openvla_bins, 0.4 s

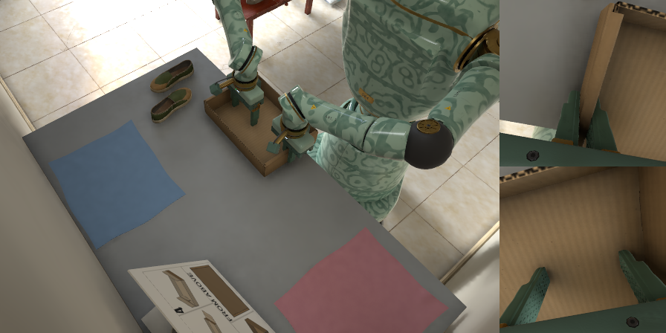R -15 -160 1167, -2 53 85, -61 -68 41, 79. L 107 -30 1081, -1 52 85, -61 -68 41, 9. Base. Camera 926, 2 -52 -85

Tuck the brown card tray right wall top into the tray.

128 128 128 128 128 128 185 128 131 133 130 127 127 17 128 128 128
